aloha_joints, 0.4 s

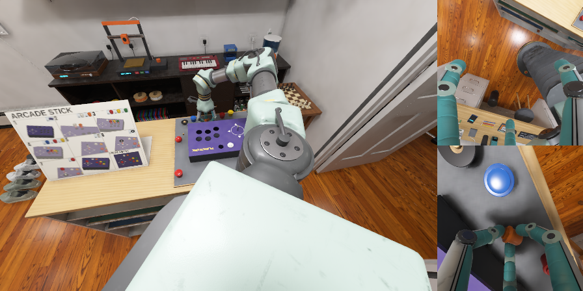R joints 93 75 -121 76 -102 74 -88, 414 -600 32, 0 0 -100, -40 -92 0, 22, tips 0 -18 146, 17 9 146, -17 10 146. L joints 133 40 -94 98 -106 139 -79, 402 206 473, 0 0 -100, 0 -100 0, 142, tips 0 82 147, 71 -41 147, -71 -41 147. Torso joints 399. Base. Head -62 52. Camera 60 -69 607, 28 -55 -79, -89 -46 0
[2.322, 0.698, -1.633, 1.714, -1.846, 2.418, -1.386, 1.00, 0.000, 0.082, 0.147, 0.071, -0.041, 0.147, -0.071, -0.041, 0.147, 1.617, 1.304, -2.111, 1.320, -1.787, 1.287, -1.538, 0.16, 0.000, -0.018, 0.146, 0.017, 0.009, 0.146, -0.017, 0.010, 0.146, 0.399, 0.000, 0.000, 0.000, -1.089, 0.904]

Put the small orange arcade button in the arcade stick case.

[2.322, 0.698, -1.633, 1.715, -1.846, 2.418, -1.386, 1.00, 0.000, 0.082, 0.147, 0.071, -0.041, 0.147, -0.071, -0.041, 0.147, 1.664, 1.321, -2.109, 1.343, -1.820, 1.342, -1.547, 0.05, 0.000, -0.009, 0.142, 0.004, 0.002, 0.139, -0.005, 0.003, 0.140, 0.399, 0.000, 0.000, 0.000, -1.087, 0.904]
